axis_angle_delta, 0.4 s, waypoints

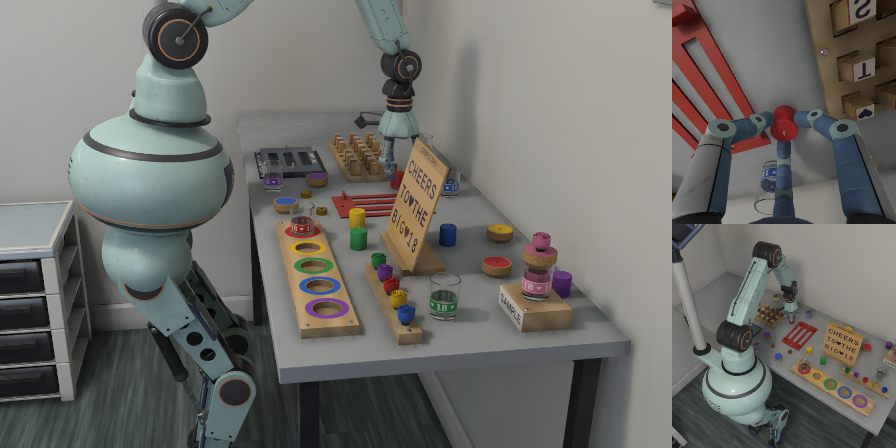R 468 81 44, 0 0 -100, 77 64 0, 30, tips 0 -21 147, 19 11 147, -22 13 147. Base. Camera 41 -1601 594, 15 92 -37, 99 -16 1

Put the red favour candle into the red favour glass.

position: -2.7 -2.8 4.9; gripper: 1.2; thumb: 0.0 1.0 -0.5; index: -1.5 -0.8 -0.7; middle: 1.5 -0.9 -0.7
base: 0.0 0.0 0.0
